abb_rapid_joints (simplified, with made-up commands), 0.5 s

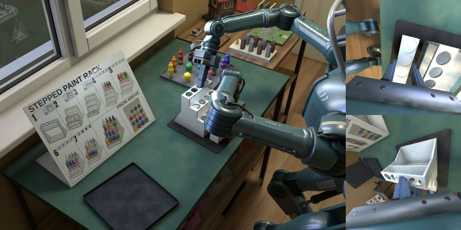R joints 101 32 -97 80 126 -64 59, 533 -42 915, -1 60 -80, -31 -76 -57, 0. L joints 104 16 -108 101 -79 74 -24, 408 12 810, 1 0 -100, 96 -27 1, 35. Torso joints 252. Base. Camera 147 1030 1766, 32 -68 -66, -91 -42 0
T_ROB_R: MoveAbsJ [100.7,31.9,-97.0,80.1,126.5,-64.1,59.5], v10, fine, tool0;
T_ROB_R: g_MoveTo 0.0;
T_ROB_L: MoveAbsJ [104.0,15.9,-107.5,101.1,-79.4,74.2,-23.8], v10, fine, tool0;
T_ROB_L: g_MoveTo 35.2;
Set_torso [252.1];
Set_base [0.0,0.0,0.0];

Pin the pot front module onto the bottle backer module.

T_ROB_R: MoveAbsJ [100.1,31.7,-97.5,80.0,126.1,-64.0,59.3], v20, fine, tool0;
T_ROB_R: g_MoveTo 0.3;
T_ROB_L: MoveAbsJ [102.4,15.4,-108.5,99.9,-80.8,73.2,-24.7], v30, fine, tool0;
T_ROB_L: g_MoveTo 0.0;
